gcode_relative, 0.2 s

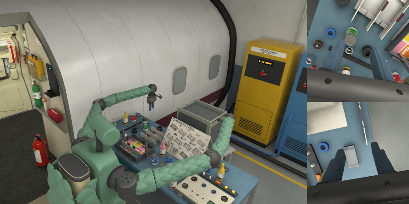R 1039 -279 231, -1 18 -98, 100 1 -1, 46. L 918 418 271, -1 0 -100, -95 -32 0, 46. Base. Camera -604 -1103 1447, 63 62 -46, 71 -70 3

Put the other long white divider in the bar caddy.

T1 G91 G1 X11.0 Y-14.1 Z-46.2 A0.7 B-0.5 C0.1 S46.2
T2 G91 G1 X0.2 Y0.3 Z-0.3
